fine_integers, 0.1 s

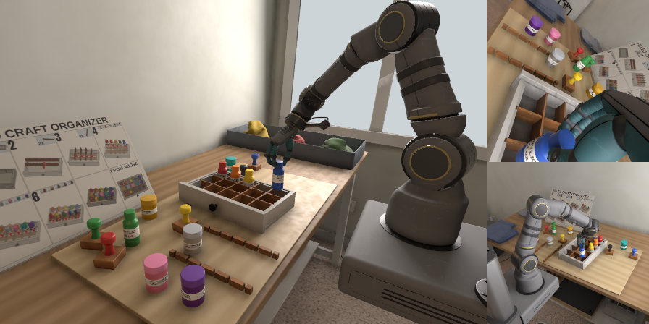R 426 -95 154, 0 0 -100, 52 85 1, 18, tips 13 25 104, 17 55 105, 3 55 104. Base. Camera 121 638 421, 48 -82 -32, -86 -52 4
42566,-9502,15355,8490,30229,80,1773,1286,2502,10376,1733,5531,10498,336,5539,10425,0,0,0

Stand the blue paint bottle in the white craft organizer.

42279,-9889,15167,8352,30308,59,314,1481,4106,9869,1677,4273,10103,367,5100,10261,14,10,0
